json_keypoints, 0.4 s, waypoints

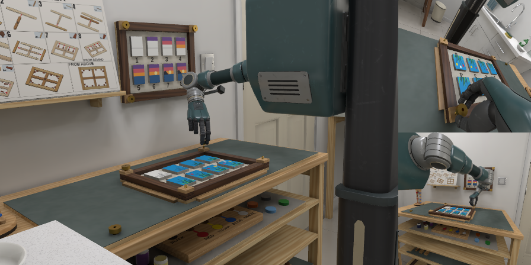R 566 -244 79, 1 0 -100, -79 62 0, 19, tips 15 30 124, 24 64 125, 6 64 125, -10 43 56, -22 41 51. Base. Camera -318 698 357, 68 -71 -19, -73 -69 -4
{"arm": {"points": [565.8, -243.6, 198.7, 581.7, -255.6, 78.8, 551.3, -231.9, 78.6], "thumb": [15.1, 30.2, 124.2], "index": [23.8, 64.0, 125.4], "middle": [5.6, 63.6, 125.3], "ring": [-10.0, 43.4, 55.8], "little": [-21.8, 41.4, 51.1]}, "base": [0.0, 0.0, 0.000]}

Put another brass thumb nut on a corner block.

{"arm": {"points": [567.7, -246.0, 194.6, 577.4, -252.3, 74.5, 558.7, -237.7, 74.6], "thumb": [14.1, 40.2, 121.2], "index": [23.0, 59.6, 124.1], "middle": [5.9, 58.2, 123.4], "ring": [-10.3, 42.9, 55.9], "little": [-21.2, 40.6, 51.5]}}
